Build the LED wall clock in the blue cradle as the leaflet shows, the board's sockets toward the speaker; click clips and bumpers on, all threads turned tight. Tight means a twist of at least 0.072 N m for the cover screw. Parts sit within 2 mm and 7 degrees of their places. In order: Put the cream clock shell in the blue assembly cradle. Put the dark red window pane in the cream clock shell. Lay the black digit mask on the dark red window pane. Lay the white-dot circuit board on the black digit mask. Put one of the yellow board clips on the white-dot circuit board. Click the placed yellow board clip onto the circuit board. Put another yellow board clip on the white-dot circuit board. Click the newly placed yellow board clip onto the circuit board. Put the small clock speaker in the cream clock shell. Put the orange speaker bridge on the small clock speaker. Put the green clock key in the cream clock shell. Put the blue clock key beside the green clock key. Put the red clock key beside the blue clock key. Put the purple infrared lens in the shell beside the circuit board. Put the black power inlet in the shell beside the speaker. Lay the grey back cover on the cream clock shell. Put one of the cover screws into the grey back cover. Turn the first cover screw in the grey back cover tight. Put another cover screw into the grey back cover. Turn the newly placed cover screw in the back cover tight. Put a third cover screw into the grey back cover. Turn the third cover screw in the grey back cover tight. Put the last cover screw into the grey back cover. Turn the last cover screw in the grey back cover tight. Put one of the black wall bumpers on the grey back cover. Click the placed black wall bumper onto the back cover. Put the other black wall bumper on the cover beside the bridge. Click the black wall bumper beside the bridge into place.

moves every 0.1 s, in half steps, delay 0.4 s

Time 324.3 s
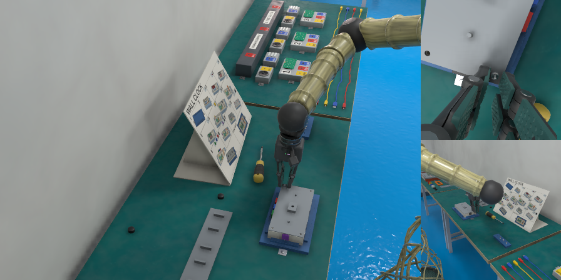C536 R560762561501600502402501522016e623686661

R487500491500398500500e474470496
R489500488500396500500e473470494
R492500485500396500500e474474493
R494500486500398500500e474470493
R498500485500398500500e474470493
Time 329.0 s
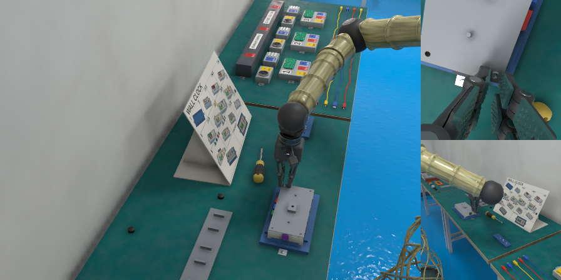C536 R560762561501600502404501527016e623686661

R500478500500498500500
R503478511500492500500
R509486526500480500514
R518494558500454500500e543466539
R528498589500432500500e568454553
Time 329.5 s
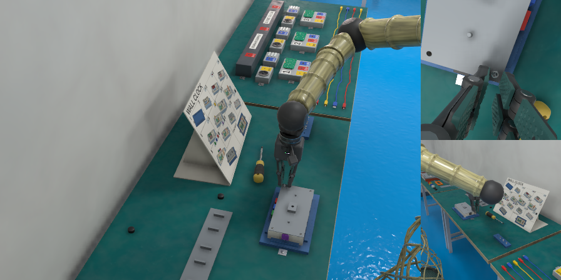C536 R560760561501600502404501527016e623686661

R533498604500420500500e581444559
R535498609500416500500e585442555
R534500606500416500500e588444549
R531498603500418500500e586446542
R533500602501420499500e584452535
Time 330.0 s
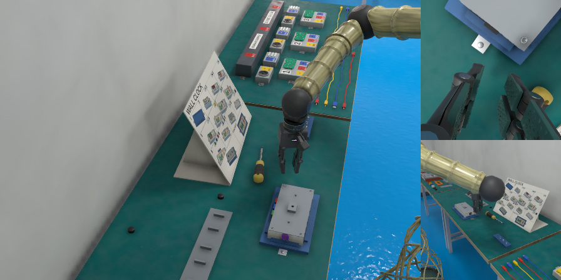C536 R564757576500600502401501487030e632678669

R531498603501422499500e584454529
R533500602501422499500e581456524
R531500597500422500500e579458520
R530500596500424500500e577464515
R530504596501424499500
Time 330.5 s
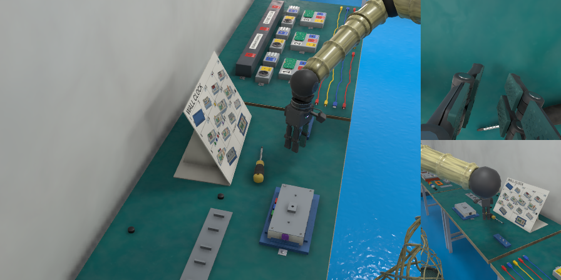C536 R573757605499600501438500422030e655663682

R529516593503424500500
R528526592503426500500
R523522574501442499500
R516512552500460500500
R508504524500478500500
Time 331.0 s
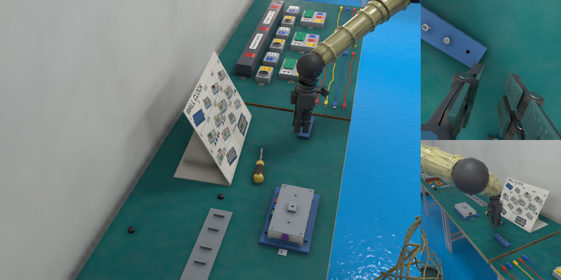C536 R582758632499600500506500400030e676652686

R505500507
R499500499
hold
hold
hold
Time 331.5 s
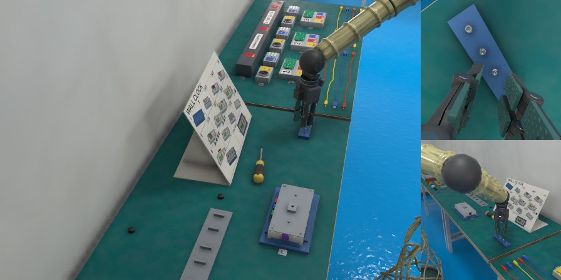C536 R586763647499600499544500410030e686648687

R500502497501500501488
R500508494
R498518493
R497522495
R499520499
R501512499
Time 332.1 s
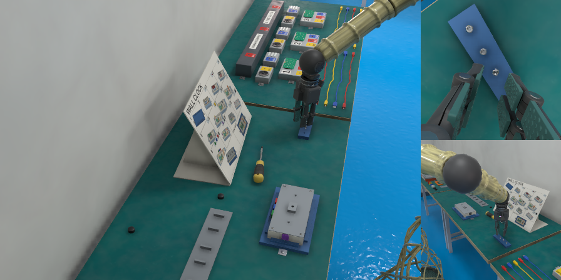C536 R586763647498600499544500410030e685649687

R501506499
hold
hold
R500498497500500500482
hold
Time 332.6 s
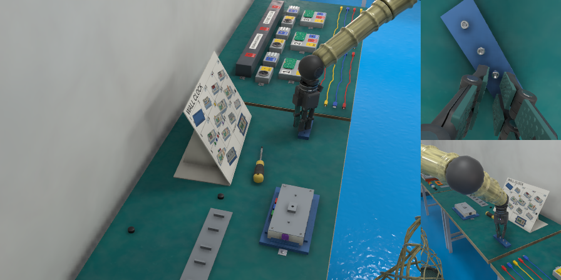C536 R585768646498600500544501410018e683650687

hold
hold
R500500500
hold
hold
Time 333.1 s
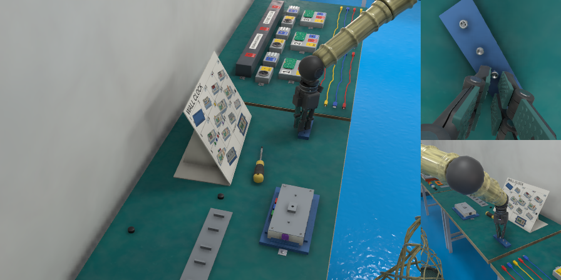C536 R586768646498600500544501410008e683650687

R501486499e508502500
R500468497500498500500
R501448490500490500500
R499434477500476500500
R496446453501448499500
R493468432501422499500
